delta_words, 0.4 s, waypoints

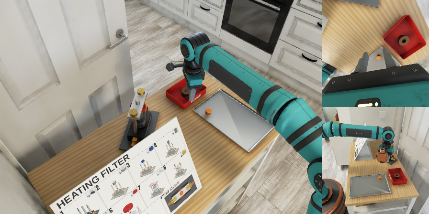R 116 750 735, 0 100 -1, -17 1 98, 42. Camera 893, 0 75 66, 100 0 0

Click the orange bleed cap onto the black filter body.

R right 94 down 92 away 13 ccw 17
